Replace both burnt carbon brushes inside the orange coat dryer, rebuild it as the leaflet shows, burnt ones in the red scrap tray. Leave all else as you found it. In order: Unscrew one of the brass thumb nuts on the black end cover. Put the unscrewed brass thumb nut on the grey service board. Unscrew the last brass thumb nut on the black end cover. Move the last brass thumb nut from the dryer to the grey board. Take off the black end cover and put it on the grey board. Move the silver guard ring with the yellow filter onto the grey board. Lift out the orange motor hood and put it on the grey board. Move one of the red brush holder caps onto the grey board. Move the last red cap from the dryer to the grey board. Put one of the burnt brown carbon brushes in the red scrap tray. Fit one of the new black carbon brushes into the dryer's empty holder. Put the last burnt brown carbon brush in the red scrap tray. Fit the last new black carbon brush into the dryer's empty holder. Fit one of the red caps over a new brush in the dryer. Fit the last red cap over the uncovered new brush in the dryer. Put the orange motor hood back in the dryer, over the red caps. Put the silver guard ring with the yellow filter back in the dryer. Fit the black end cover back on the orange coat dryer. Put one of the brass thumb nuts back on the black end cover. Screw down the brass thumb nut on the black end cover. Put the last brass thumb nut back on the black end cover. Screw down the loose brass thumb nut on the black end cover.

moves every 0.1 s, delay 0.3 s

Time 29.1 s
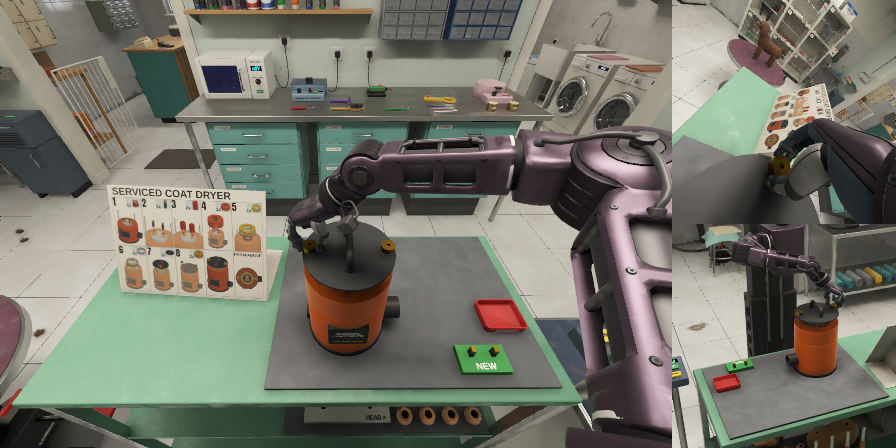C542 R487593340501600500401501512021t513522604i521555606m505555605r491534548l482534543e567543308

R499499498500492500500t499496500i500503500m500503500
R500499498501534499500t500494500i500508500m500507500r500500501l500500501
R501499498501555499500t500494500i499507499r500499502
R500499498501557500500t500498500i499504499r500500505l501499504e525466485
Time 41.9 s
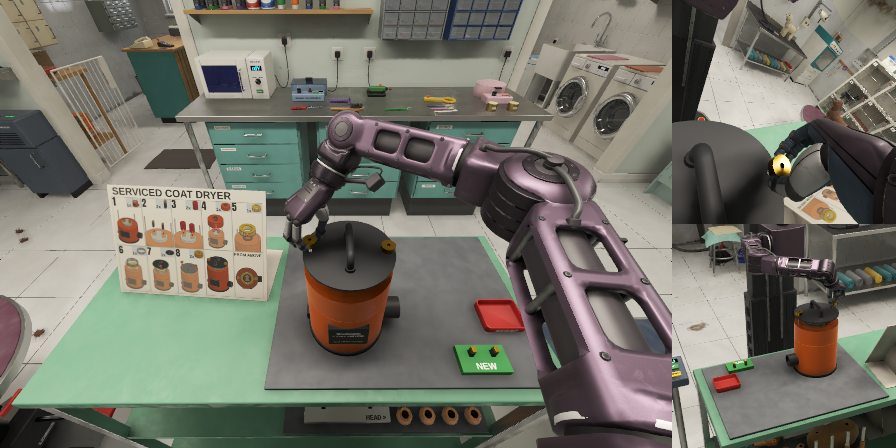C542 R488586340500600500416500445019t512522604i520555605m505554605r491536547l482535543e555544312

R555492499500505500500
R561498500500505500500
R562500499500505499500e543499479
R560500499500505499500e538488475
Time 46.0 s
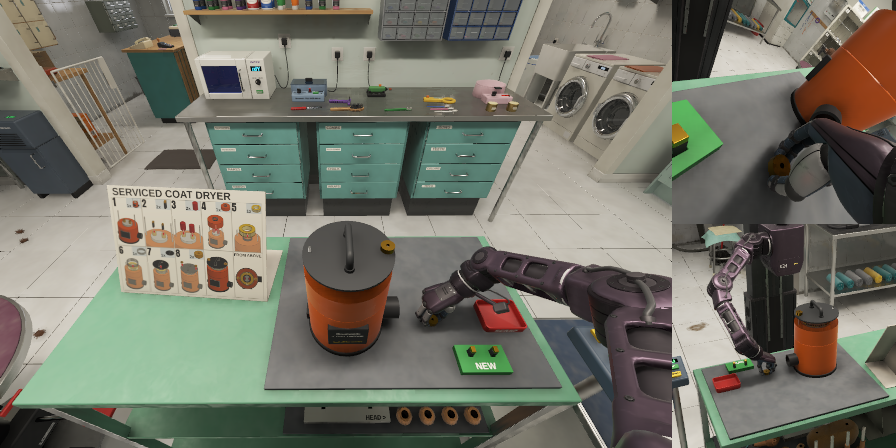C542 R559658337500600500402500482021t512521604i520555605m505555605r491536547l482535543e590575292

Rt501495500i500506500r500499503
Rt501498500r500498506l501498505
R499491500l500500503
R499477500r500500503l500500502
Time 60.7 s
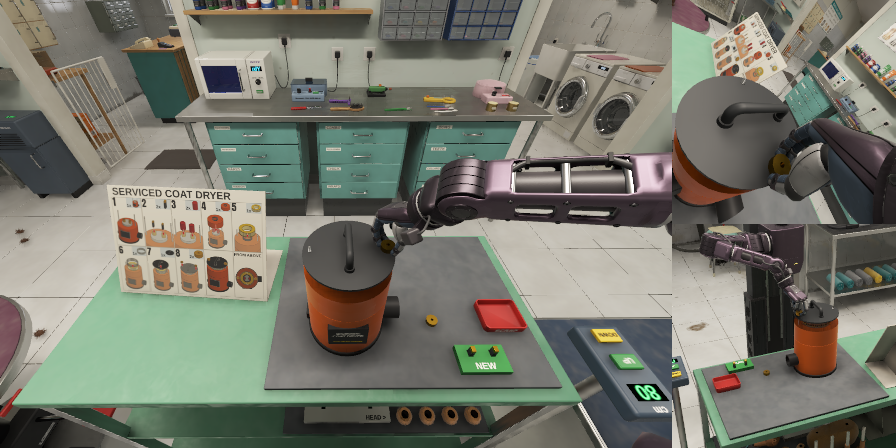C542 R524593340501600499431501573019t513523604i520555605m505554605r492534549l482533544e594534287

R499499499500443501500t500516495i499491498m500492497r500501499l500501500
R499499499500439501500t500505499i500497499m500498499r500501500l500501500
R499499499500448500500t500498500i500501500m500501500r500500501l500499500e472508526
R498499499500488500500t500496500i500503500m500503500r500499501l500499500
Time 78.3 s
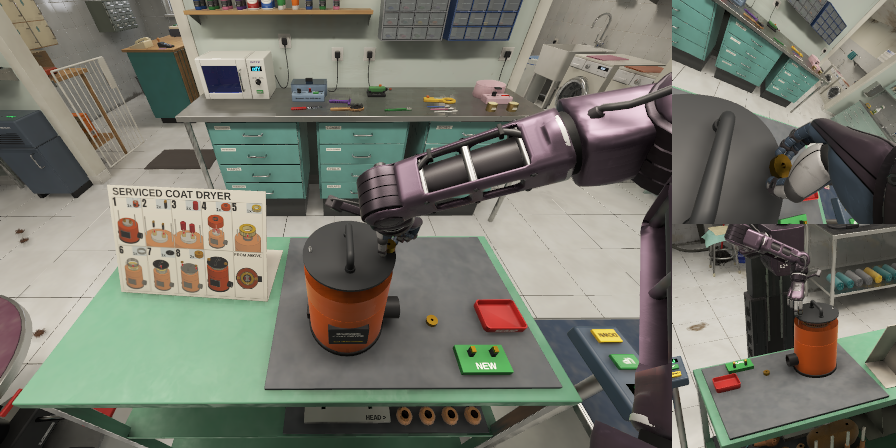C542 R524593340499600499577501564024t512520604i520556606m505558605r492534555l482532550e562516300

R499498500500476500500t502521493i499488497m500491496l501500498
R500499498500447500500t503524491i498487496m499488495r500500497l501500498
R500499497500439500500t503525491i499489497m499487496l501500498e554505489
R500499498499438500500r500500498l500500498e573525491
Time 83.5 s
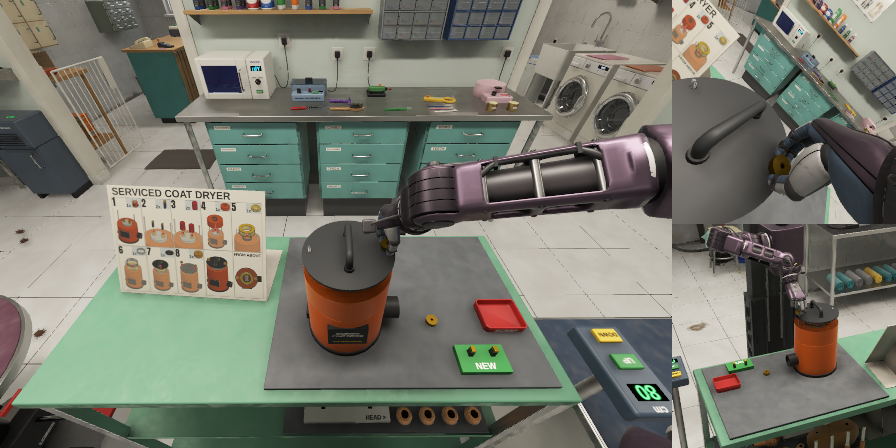C542 R524593340501600499470501595019t513523604i521555605m505555604r492534551l482533546e589530290

R500498500500454501500
R500498500500452501500r499501498l500501499e498518509
R499497500500448501500
R499497500499444501500
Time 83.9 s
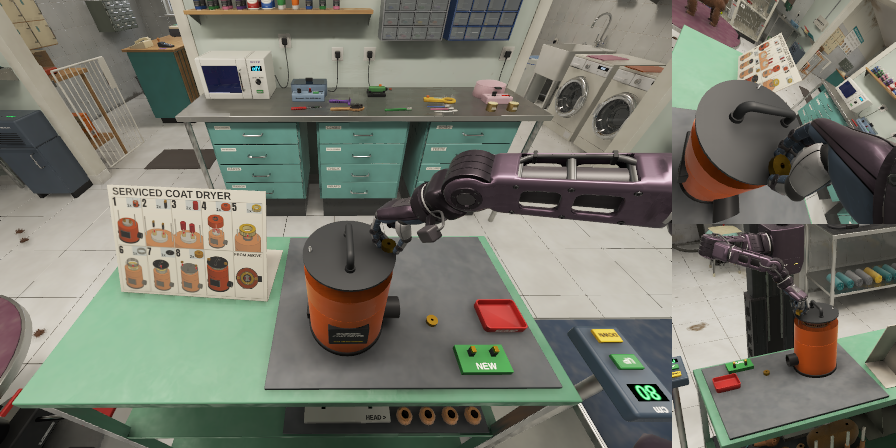C541 R524592340502600500414501551019t512523604i521555605m505555605r492534549l482534544e594535287

R499497500499440501500
R498498500499447501500e471509526
R498498499499467501500r500501499
hold
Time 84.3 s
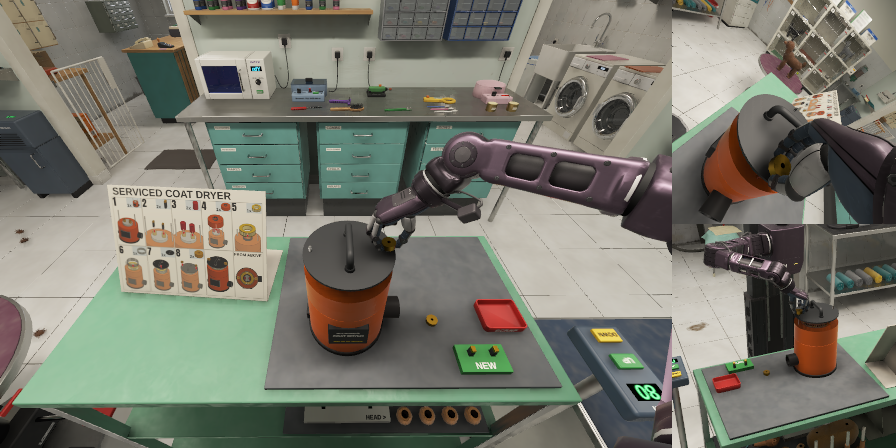C542 R524592340501600501402501478019t511523604i521555605m505555605r491534548l482535543e589543295

hold
Rt502518494i497490497m499490496r500501499
R499499499500500500500t502516495i498491498m500491497
Rm500491497r500501500
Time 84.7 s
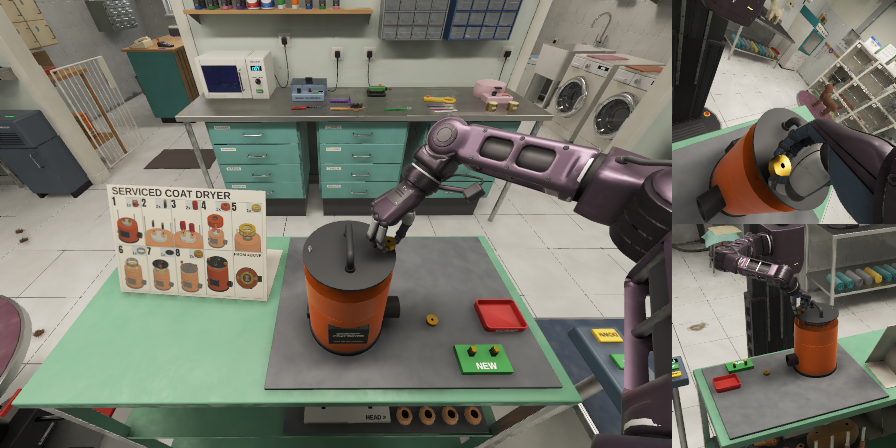C542 R524591340500600500408500460019t511523604i521554605m505555605r491535547l482535543e583543299

R499496499t501515495i498492497
R499489499t501514496i498492497m499492497
R504483499
R517483499500502500500i499493498
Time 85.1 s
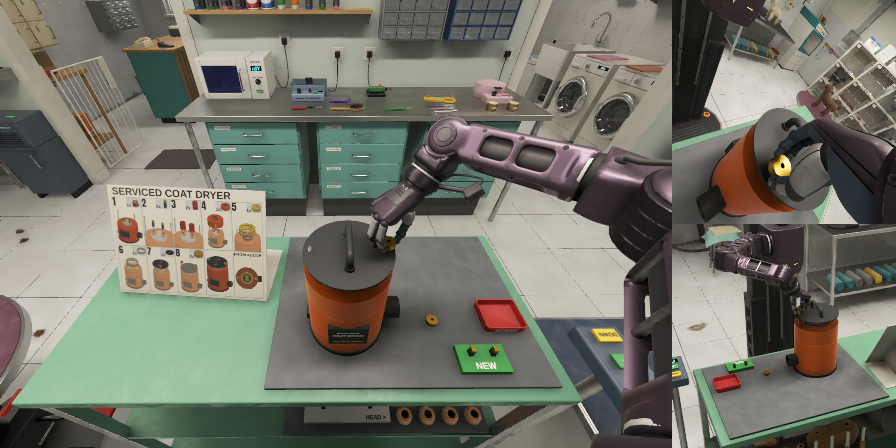C542 R524590340500600500408500460020t511522604i520555605m506556605r492536547l482535543e583543299

R533490499500504500500t501514496e517493485
R548502500500505500500e522497481
R553516501500505500500e523507481
R550530502500505500500e520517485
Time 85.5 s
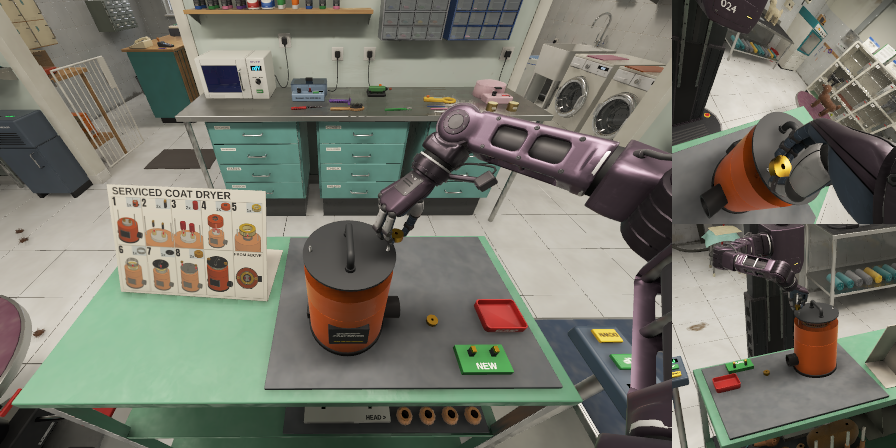C542 R533586340500600500407500463020t511522604i520555605m505555605r492536547l482535543e587541296

R541542503500505499500e515519488
R529550504500505499500e508521495
R519557504500505499500t502516496i499492498m500492497e503524500
R511559504500504500500t502518495i499491498m500491497e498527505
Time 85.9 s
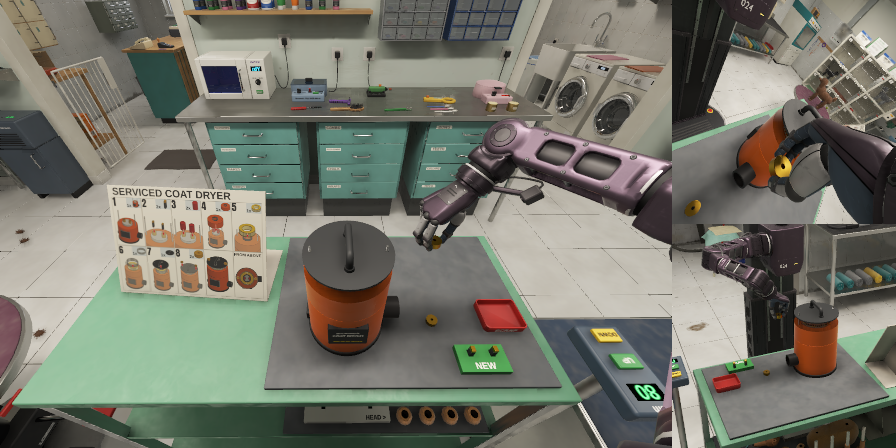C542 R550596341500600500405500469020t511522604i520555605m505555605r492536547l482535543e594545290

R507561505501504500500t502519494i499490497m500490496
R505561505501504499500
R504561505501504499500
R504560505501505500500
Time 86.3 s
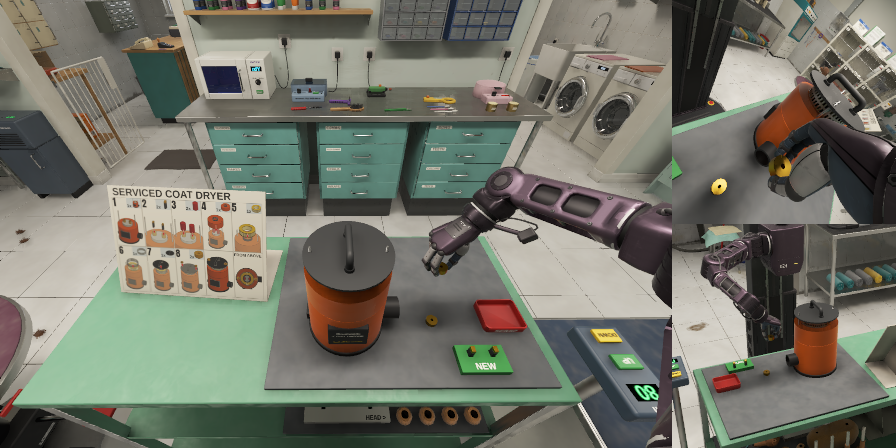C542 R556622344500600500403500475020t511522604i520554605m505555605r492536547l482535543e594556291

R504555504501504500500
R504546503500503500500
R502533502500502499500e485520506
R500516501501502499500e493508503
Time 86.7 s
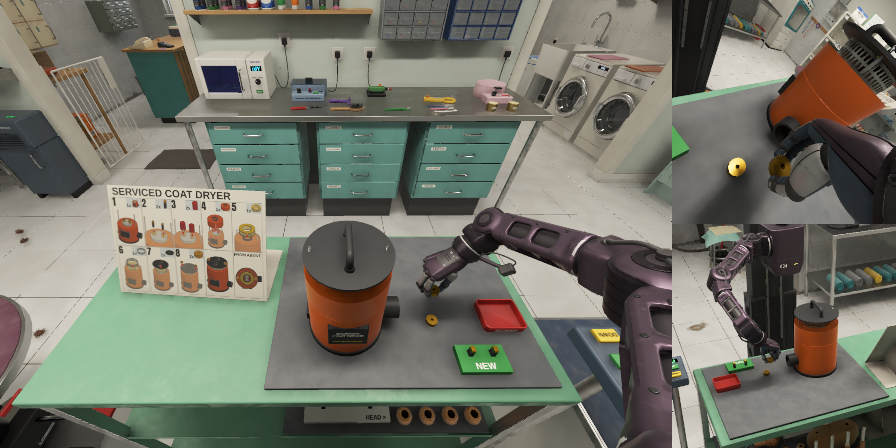C542 R559645345500600500402500481020t511522604i520554605m505555605r492536547l482535543e589569295

R499504500
Rt502517495i498492497m500491497
Rt501513497i498494498m500494498
hold
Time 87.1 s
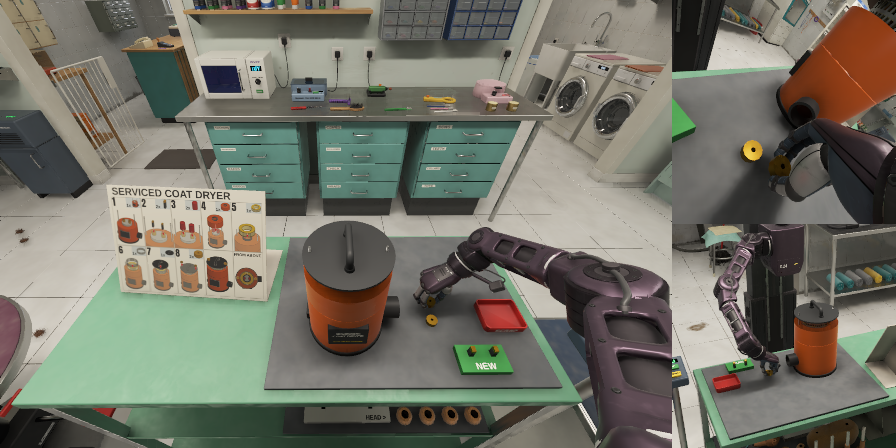C542 R559652346500600500402500483020t511522604i520554605m505555605r492536547l482535543e585574296

R499499499
hold
R499498499
hold
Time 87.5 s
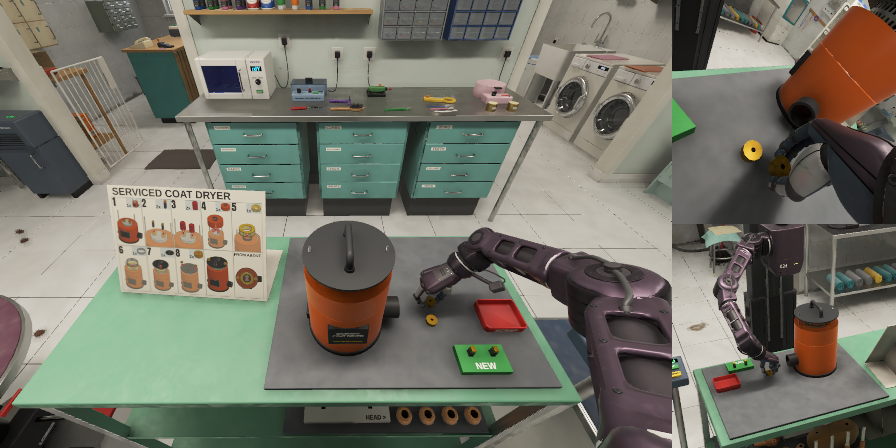C542 R559652346501600500402501483021t511522604i519555605m505555605r492536547l482535543e585574296

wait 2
R500505499
R500511499
R499515499
R499514499t501510497i500495499m500495498
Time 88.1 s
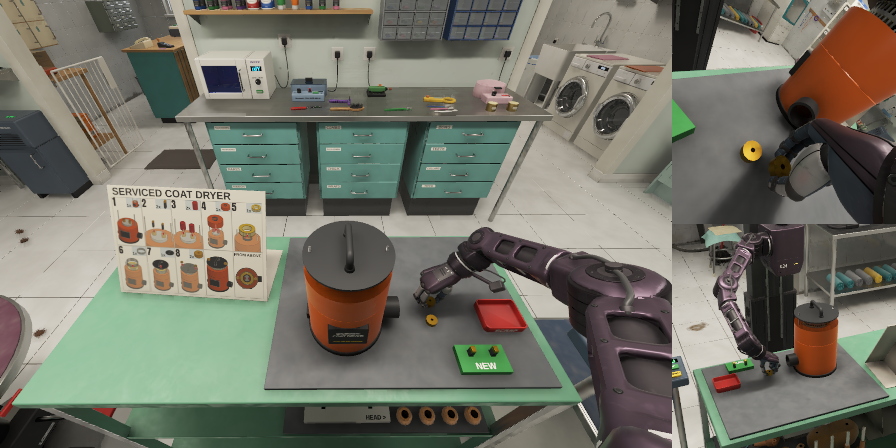C542 R559652346501600500402501483021t511522604i519555605m505555605r492536547l482535543e585575296

R498509499t500504499i500498499m500498499
R499504498t500499500i500501500m500501500
Rt500497500i499503500m500503500
Rt500495500i499505500m500505500
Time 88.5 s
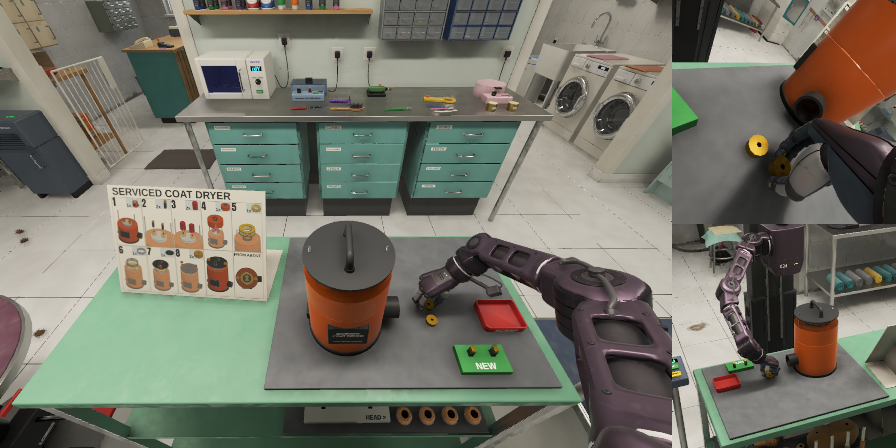C542 R559657346500600500402500483021t511521604i520555605m505555605r492536547l482535543e582579297

Rt501494500i500508500m500508500r500498502l500499501
Rt501496500i501506500m500505500r500497503l500498504
Rr500498506l500499503
R499491499t501500500
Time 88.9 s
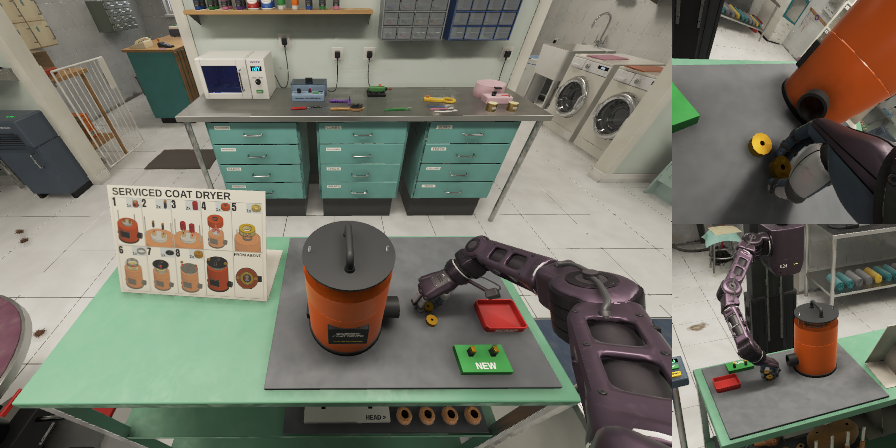C542 R559658346500600500402501483032t511516604i519560605m505561605r492536547l482535543e582579297

R499477499r500500503l501500501
R499461499t501503500m500499500r500500503l501499504e518473495
R497450498500501500500t501510499i499496500m500496499r500500501l501499503e520465494
R495443497500502500500t500503500i500499500m500499500r500500502
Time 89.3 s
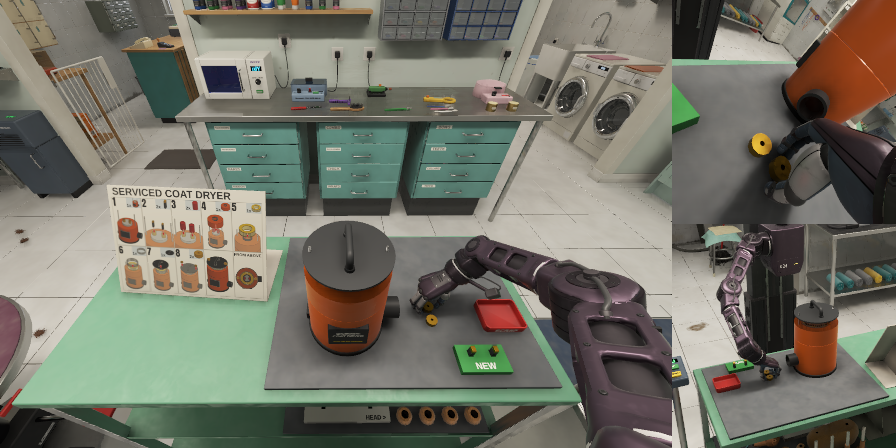C542 R559656346501600500402501483036t512515604i520563605m505564605r492534553l482534546e584576296

R494441496499503501500t501510499i500495500m500495499r500501499l500501500
R494439496499503501500t500501500i500499500m500499500r500500501l500500501
R494439497t500508498i500495499m500495499r500500499l500500499
R494440497500502500500t499495501i500500501m500501501r500500501l500500501
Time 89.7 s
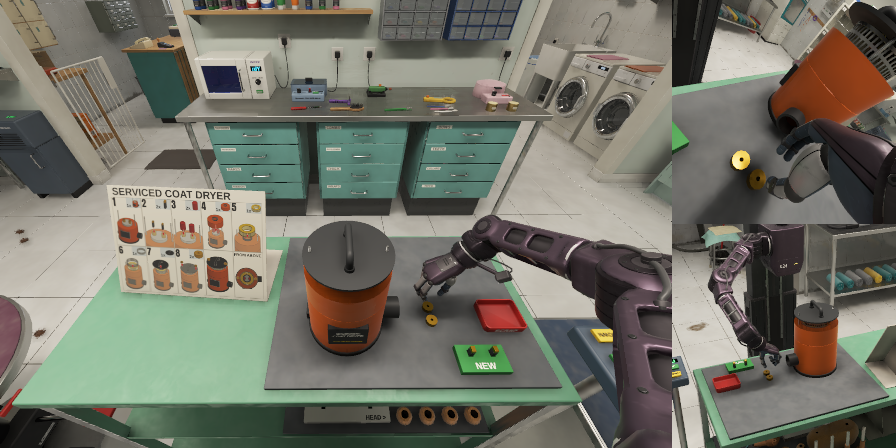C542 R558637346501600501401501484028t513520604i520561605m505561605r492533555l482532549e592563293

R494440497500503500500i500501501m500501501e508472490
R492440497499503500500l500500501e504471493
R489440496499503500500
R481443495
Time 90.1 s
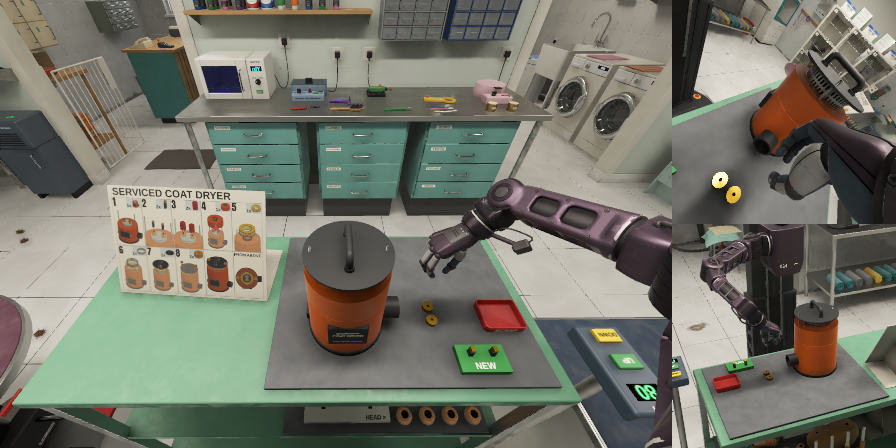C542 R556610345500600501401500488025t513521604i520559606m505559605r492534555l482533550e597553288

R471448494500503500500
R460458493500503500500
R452467492500503500500e489480507
R445476492500502501500e484481512
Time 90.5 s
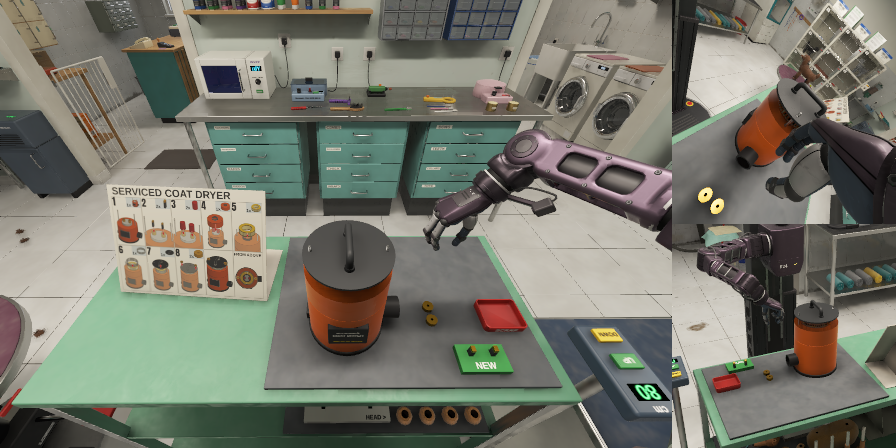C542 R549588343500600500400500492028t512519605i520560606m505560605r492534556l482533550e596543287

R442484492499503501500e481483514
R440492494e477488517
R441498497500503500500e473490520
R446502498e473492519
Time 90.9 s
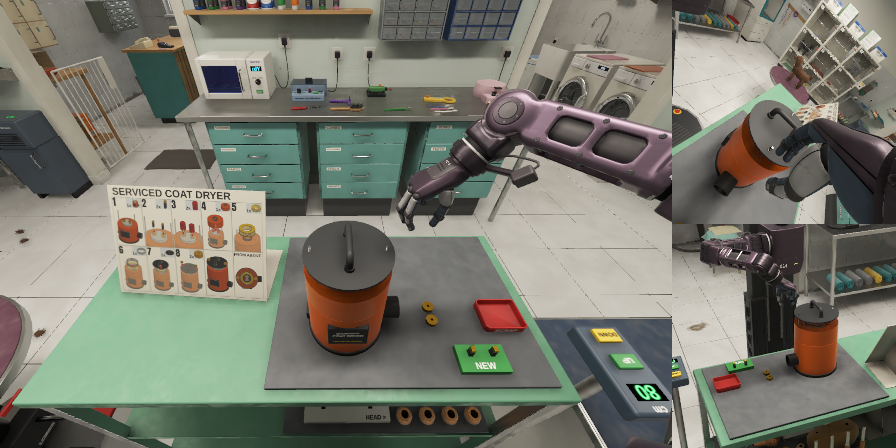C541 R532578341500600500400500495028t512519605i520560606m505560605r492534556l482533550e591536291

R456503499500502501500e477495515
R470503498
R486501499
hold
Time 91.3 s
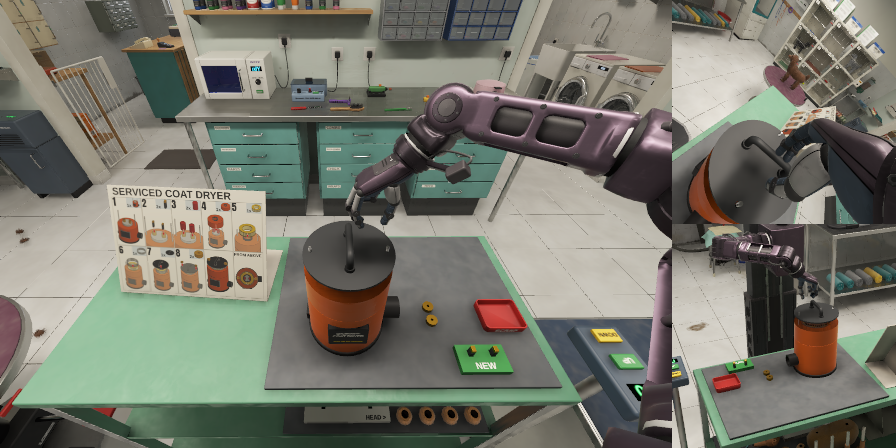C542 R509578340501600499400501499028t512519605i520560606m505560605r492534556l482533550e580532299

hold
hold
R499511499501501500500
R500521499501501499500
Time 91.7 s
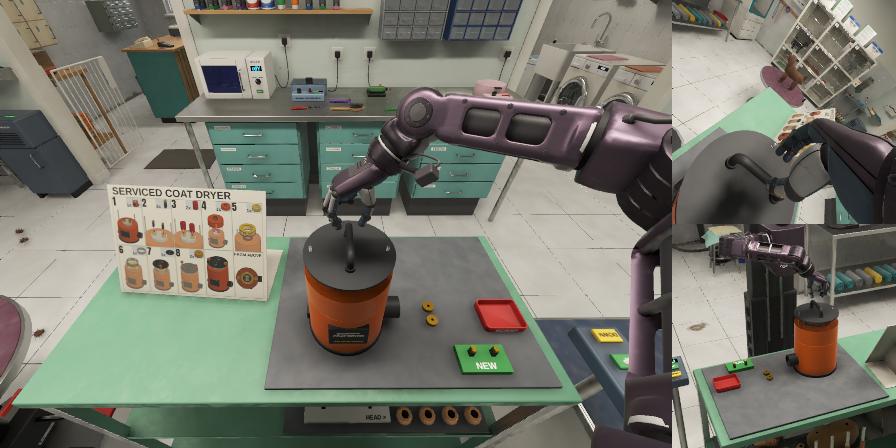C542 R505578340500600499400500499028t512519605i520560606m505560605r492534556l482533550e578532300

R500525499
R500521499t500507500i500494500m500495500
R499514499
R499507499t500506500i500493500m500495500
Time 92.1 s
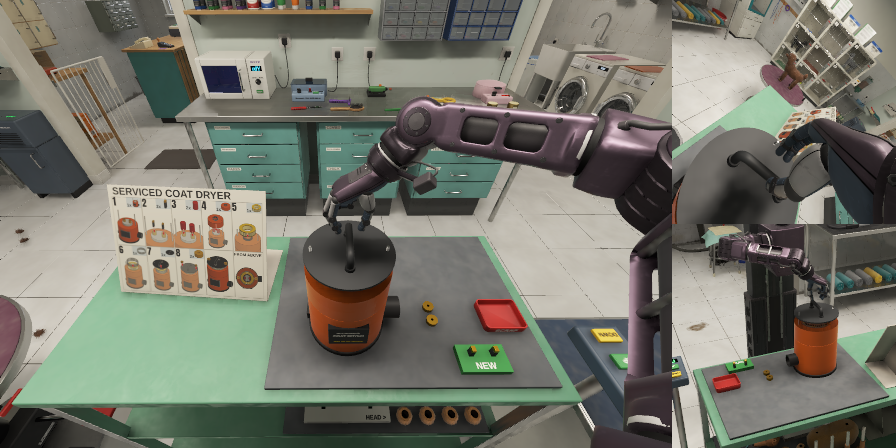C542 R506583340500600500400500500028t512519605i520560606m505560605r492534556l482533550e579535300

Rt500505500i500493500m500494500
Rt500505500i500493500m500495500
Rt500505500i500496500m500494500
Rt500502499i500496499m500499499
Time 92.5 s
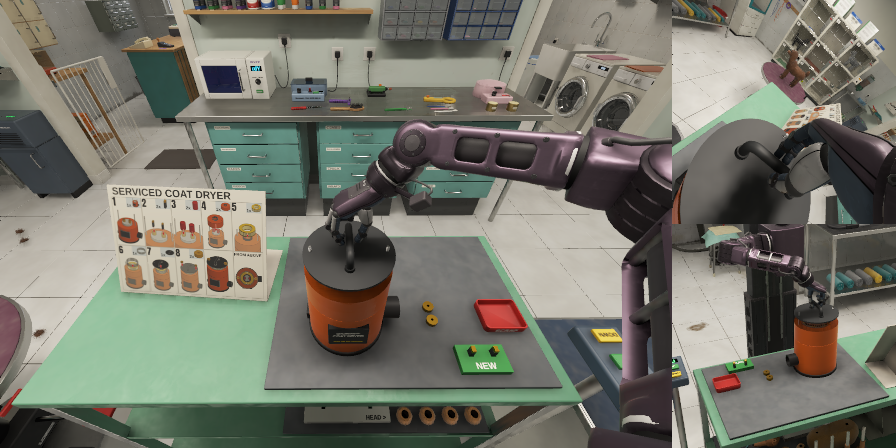C542 R506588340501600500400501500014t512526605i520552606m505553606r492534556l482533550e579537301

Rt501509497i499494498m500496498r500500499l500500499
Rt502516494i498490496m499493496r500500497l501500498
Rt502519493i498489496m499491496
Rl501500498
Ri498489496r500500498l500500498
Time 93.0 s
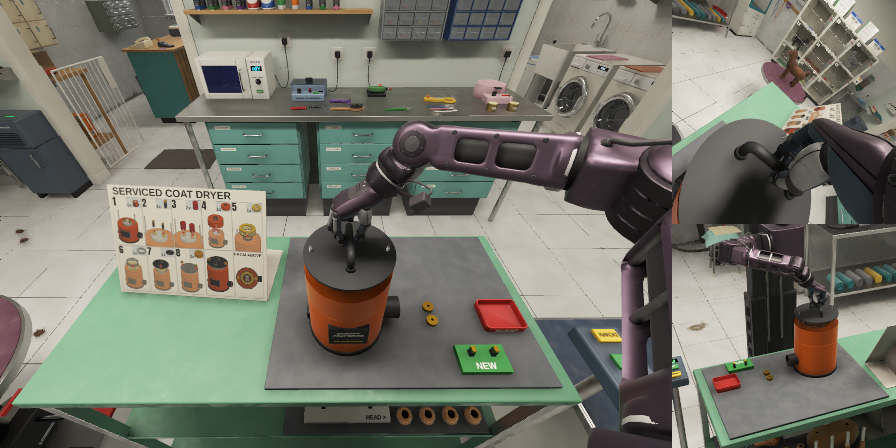C542 R506588340501600500400501500009t513528605i520550606m505551605r492534554l482533549e579537301

R499494499r500500498
R499485499r500500498l500500498e500491497
R500476499501502500500e501486495
R503471500501506500500r500500498l500501498e504484492
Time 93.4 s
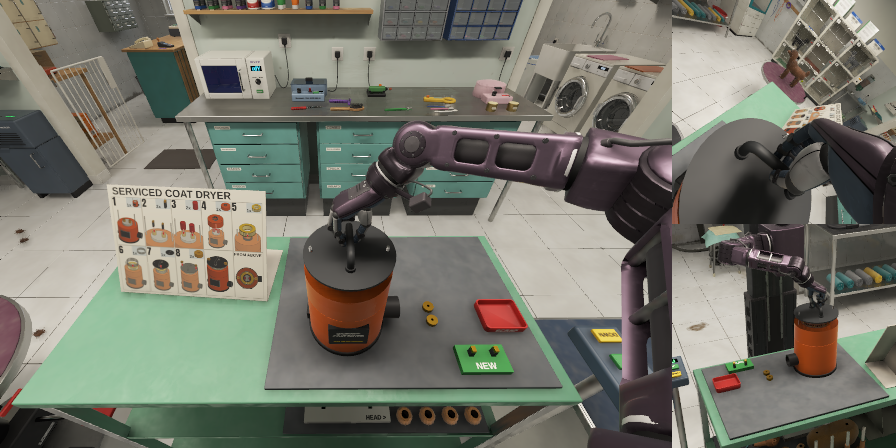C542 R506588340501600500400501500009t512529605i521549606m505550605r492534552l482533547e579537301

R514474504500511500500e510488489
R531484512500515500500e518495485
R546493518500517500500r500501498l500501498e523500482
R552499521500518500500e524505482
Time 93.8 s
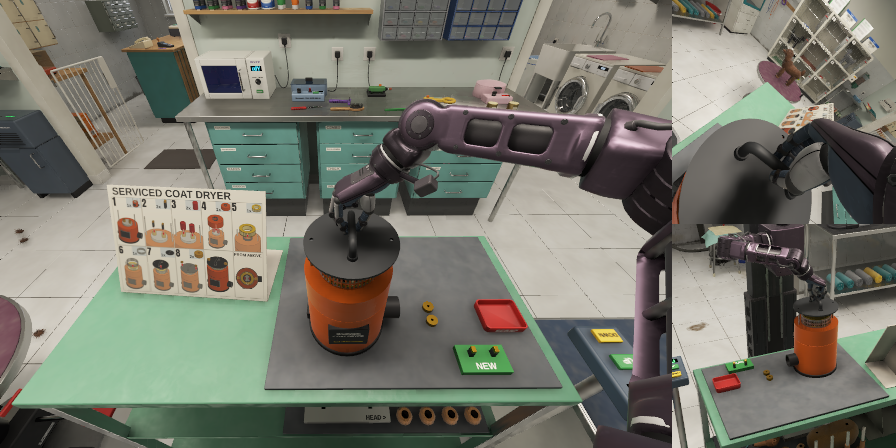C542 R508578341500600501400500508009t512528605i521549606m505550605r492534550l482534545e581531298

R552499521500518500500e521505483
R552500521500519499500e519506484
R552499521500519499500r500501499e516505486
R553500521500519499500e514505487
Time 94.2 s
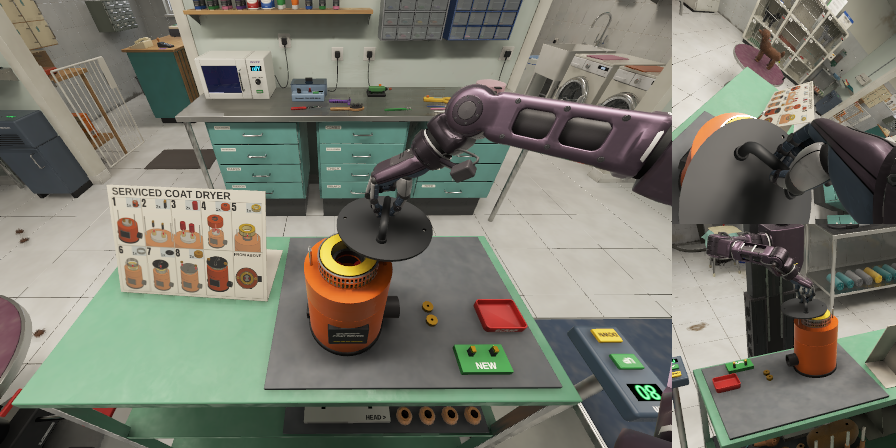C542 R530577350500600500406500534009t512528605i521549606m505550605r492535548l482535543e589532291

R552502521500519500500e511506490
R551507521501520500500e510507491
R548515520501520499500e508509494
R545526518500521499500e507511495
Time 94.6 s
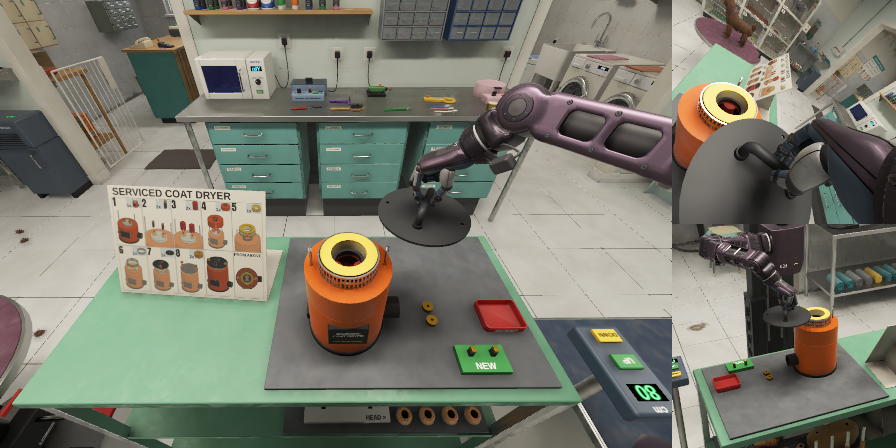C542 R551578359500600500418500557009t512528605i521549606m505550605r492535547l482535543e595535286

R537535515500521499500e506514497
R531544512500521499500e505515499
R525549510501520499500e505520499
R521552508501519500500
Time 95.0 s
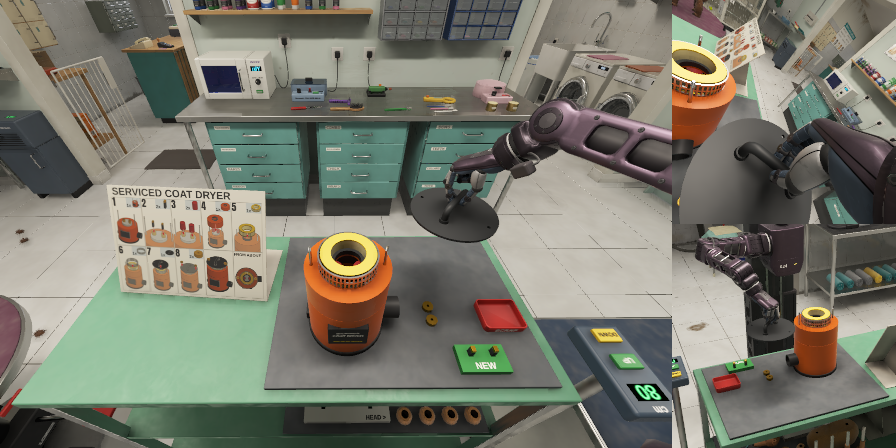C542 R568589366500600499438501578009t512528605i521549606m505550605r492535547l482535543e597539284

R519553507501519500500
R518553507501519500500
R518553507501519499500
R517553508501518499500
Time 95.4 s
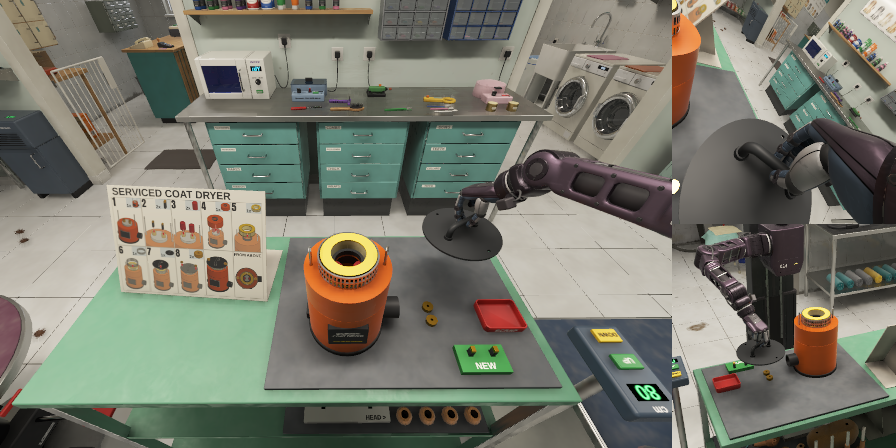C542 R577610369500600500460500592009t512528605i521549606m505550605r492535547l482535543e598547285

R518553508500518500500
R517553507500518500500e487533513
R515547506501516500500
R512538505501513499500
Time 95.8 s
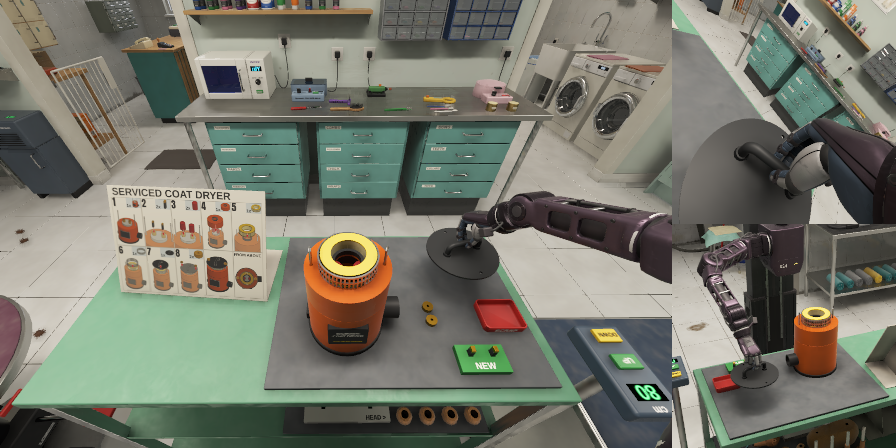C542 R585631373500600499484501599009t512528605i520549606m505550605r492535547l482535543e595555290

R507524503501509499500
R502511501
hold
hold
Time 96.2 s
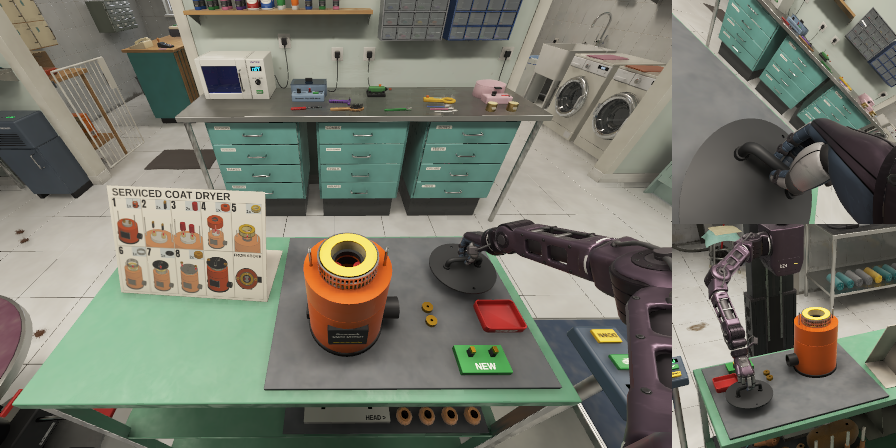C542 R590645374501600499500501600009t512528605i520549606m505550605r492535547l482535543e590566294

hold
Rt503518493i497489495m500493497r499501500
hold
R498498499
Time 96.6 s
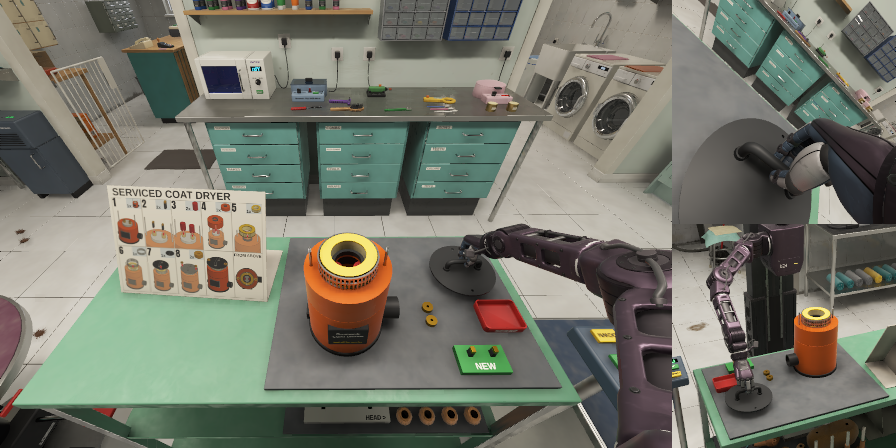C542 R590645375501600500500500600009t512528605i520549606m505550605r492535547l482535543e590566294

hold
hold
hold
R498505498
